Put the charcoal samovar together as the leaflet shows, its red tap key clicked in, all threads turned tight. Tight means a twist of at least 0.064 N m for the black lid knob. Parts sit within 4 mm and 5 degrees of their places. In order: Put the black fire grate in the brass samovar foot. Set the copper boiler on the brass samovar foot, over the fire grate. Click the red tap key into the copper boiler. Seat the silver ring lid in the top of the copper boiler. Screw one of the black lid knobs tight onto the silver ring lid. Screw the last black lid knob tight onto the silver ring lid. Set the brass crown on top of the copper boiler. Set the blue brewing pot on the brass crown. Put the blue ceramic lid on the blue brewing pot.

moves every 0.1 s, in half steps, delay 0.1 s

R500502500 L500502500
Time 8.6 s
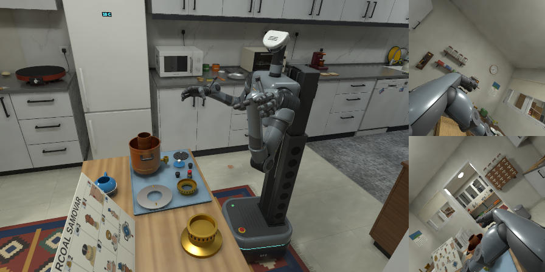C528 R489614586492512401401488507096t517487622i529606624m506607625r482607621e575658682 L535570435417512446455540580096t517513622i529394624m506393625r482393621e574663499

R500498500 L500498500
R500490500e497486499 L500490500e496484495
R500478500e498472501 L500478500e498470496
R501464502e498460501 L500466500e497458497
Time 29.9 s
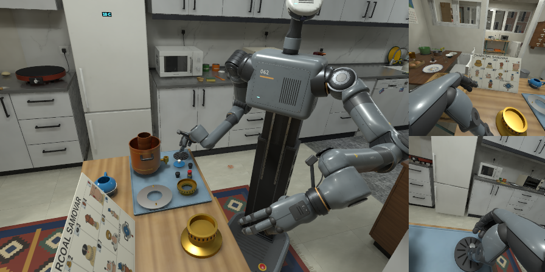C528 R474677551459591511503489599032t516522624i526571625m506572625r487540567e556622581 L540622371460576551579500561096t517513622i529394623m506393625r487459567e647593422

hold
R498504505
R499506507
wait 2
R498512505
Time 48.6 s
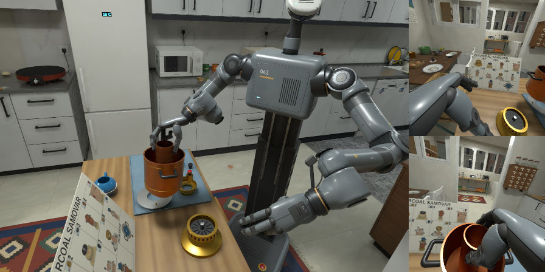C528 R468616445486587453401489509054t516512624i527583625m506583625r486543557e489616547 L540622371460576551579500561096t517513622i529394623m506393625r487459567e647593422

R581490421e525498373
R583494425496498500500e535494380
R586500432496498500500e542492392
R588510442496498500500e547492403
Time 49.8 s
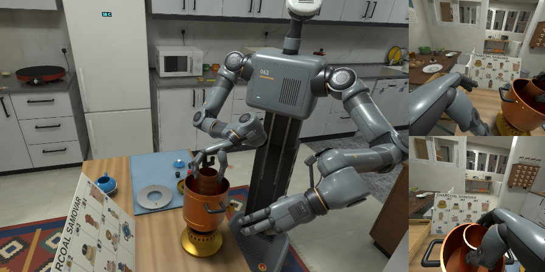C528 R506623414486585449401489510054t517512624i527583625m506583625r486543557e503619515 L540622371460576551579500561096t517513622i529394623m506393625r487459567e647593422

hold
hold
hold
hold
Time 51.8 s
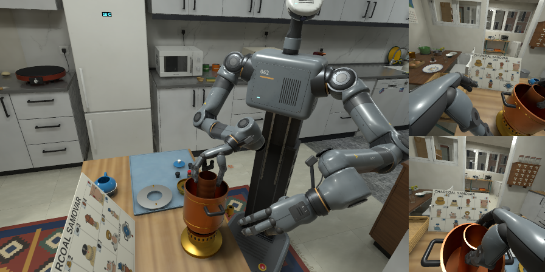C528 R506629417486585449401489510054t517512624i527583625m506583625r486543557e503621520 L540622371460576551579500561096t517513622i529394623m506393625r487459567e647593422

R500504511500500500500
R499506503504500500500
R497508493508500499500
R495504483514500496500
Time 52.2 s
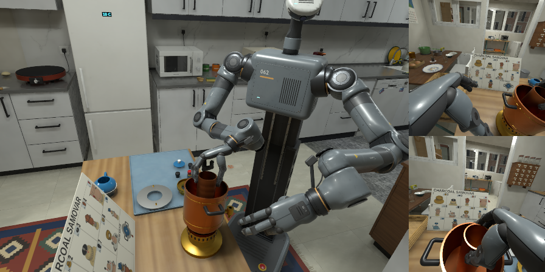C528 R506631418486586450401489509054t517512624i527583625m506583625r486543557e503622521 L540622371460576551579500561096t517513622i529394623m506393625r487459567e647593422

R494504476520500496500e512476433
R495504478520500496500
R494504485514500496500
R496502495508500499500
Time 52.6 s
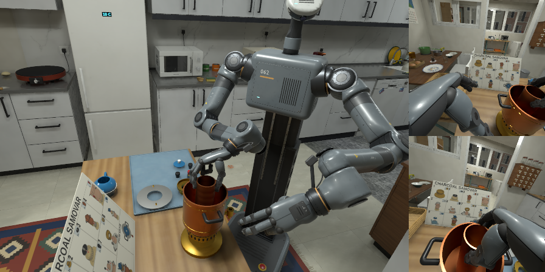C528 R505632413488591461401491508054t518512624i527583625m506583625r486543557e504619513 L540622371460576551579500561096t517513622i529394623m506393625r487459567e647593422

hold
hold
R501502502
hold
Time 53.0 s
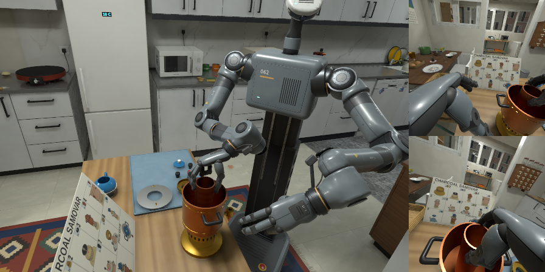C528 R505632412489593465401491508054t518512624i527583625m506583625r486543557e504618511 L540622371460576551579500561096t517513622i529394623m506393625r487459567e647593422

hold
R502496504
R500490504
R499478503
R500466504497500499500
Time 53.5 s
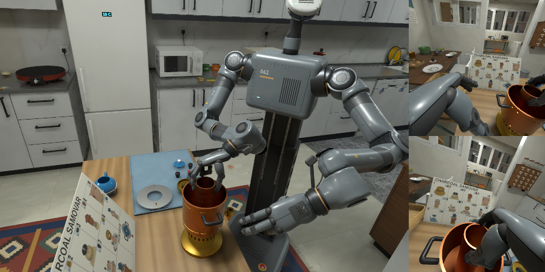C528 R505632412489593465401491508054t518512624i527583625m506583625r486543557e504618511 L540622371460576551579500561096t517513622i529394623m506393625r487459567e647593422

R502466510494500501500
R503474512490500502500
R504478514486500504500
R504480514485500505500 L499500507
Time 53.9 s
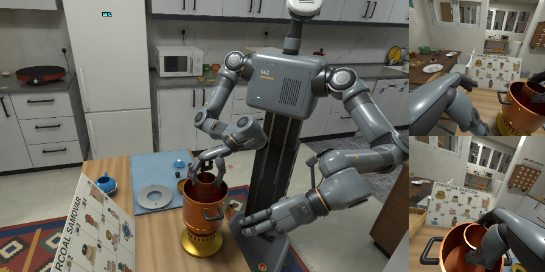C528 R505627412489592462401491508054t518512624i527583625m506583625r486543557e504618510 L540622371460576551579500561096t517513622i529394623m506393625r487459567e647593422

R504486514484502503500t506555477
R505490511486502502500
R506490508490500502500
R503492507493500503500 L502498505
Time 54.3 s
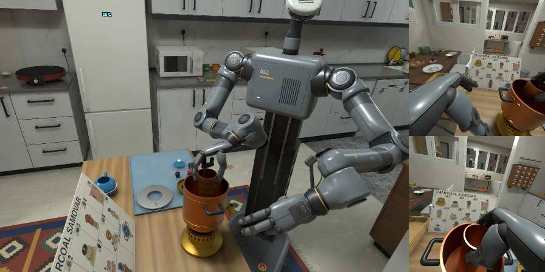C528 R506624413486587452401490510054t517512624i527583625m506583625r486543557e504619514 L540622371460576551579500561096t517513622i529394623m506393625r487459567e647593422

Re502490480
R501496506
hold
hold
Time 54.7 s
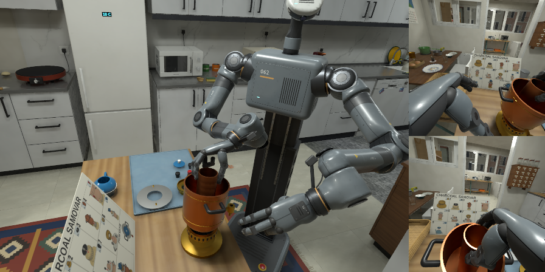C528 R506623413485585450401488510054t517512624i527583625m506583625r486543557e503619514 L540622371460576551579500561096t517513622i529394623m506393625r487459567e647593422

hold
hold
hold
R501496506
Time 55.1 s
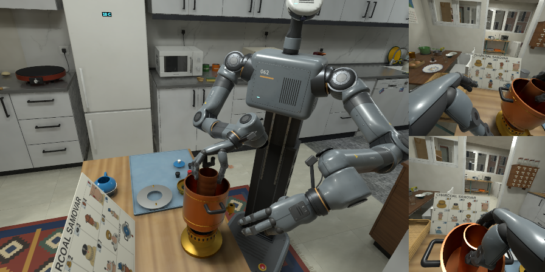C528 R506623413485585450401489510054t517512624i527583625m506583625r486543557e503619514 L540622371460576551579500561096t517513622i529394623m506393625r487459567e647593422

hold
hold
R501502508
R501508513
